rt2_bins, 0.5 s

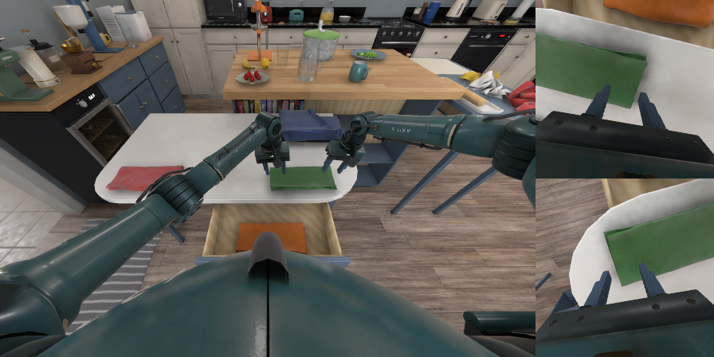R 578 -243 856, 10 14 -99, 0 99 14, 50. L 570 -28 856, 9 -14 -99, 2 99 -14, 50. Base. Head 0 49. Camera 108 0 1340, 66 0 -75, 0 -100 0

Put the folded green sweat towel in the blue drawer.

0 129 128 124 128 128 128 139 129 128 124 128 128 128 140 128 128 128 128 128
